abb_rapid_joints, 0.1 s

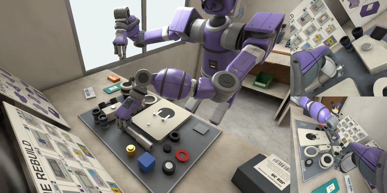R joints 62 67 2 117 90 -92 -7, 446 -310 218, 0 0 -100, 76 65 0, 4, tips 15 37 125, 24 56 125, 6 57 125, -10 40 66. L joints 99 4 -72 68 30 -77 62, 647 -62 29, 0 0 -100, -100 -1 0, 8, tips 15 -31 124, 15 -65 125, 6 -44 68, -10 -41 60. Torso joints 342. Base. Camera 932 361 514, -58 -60 -55, -72 69 -1
T_ROB_R: MoveAbsJ [62.5,66.6,2.1,116.8,90.4,-92.4,-7.2], vmax, fine, tool0;
T_ROB_R: g_MoveTo 3.9;
T_ROB_R: Set_thumb [14.7,37.3,124.6];
T_ROB_R: Set_index [23.8,55.8,125.0];
T_ROB_R: Set_middle [6.3,56.6,125.4];
T_ROB_R: Set_ring [-10.0,40.2,65.9];
T_ROB_L: MoveAbsJ [99.2,3.9,-72.0,68.0,30.4,-76.7,61.7], vmax, fine, tool0;
T_ROB_L: g_MoveTo 8.4;
T_ROB_L: Set_thumb [15.4,-30.9,124.0];
T_ROB_L: Set_index [15.2,-64.8,125.3];
T_ROB_L: Set_middle [6.5,-43.8,67.7];
T_ROB_L: Set_ring [-10.4,-41.0,60.2];
Set_torso [342.3];
Set_base [0.0,0.0,0.0];

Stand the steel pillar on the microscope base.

T_ROB_R: g_MoveTo 4.3;
T_ROB_R: Set_thumb [14.6,37.0,123.9];
T_ROB_R: Set_index [23.8,56.0,125.1];
T_ROB_R: Set_middle [6.3,56.7,124.9];
T_ROB_R: Set_ring [-10.0,40.2,66.0];
T_ROB_L: MoveAbsJ [99.3,3.9,-71.9,68.1,30.4,-76.8,61.7], vmax, fine, tool0;
T_ROB_L: g_MoveTo 0.0;
T_ROB_L: Set_thumb [17.4,-51.5,117.1];
T_ROB_L: Set_index [18.5,-44.1,118.3];
T_ROB_L: Set_middle [6.5,-43.8,64.7];
T_ROB_L: Set_ring [-10.4,-42.0,57.2];
Set_base [0.0,-0.2,0.0];
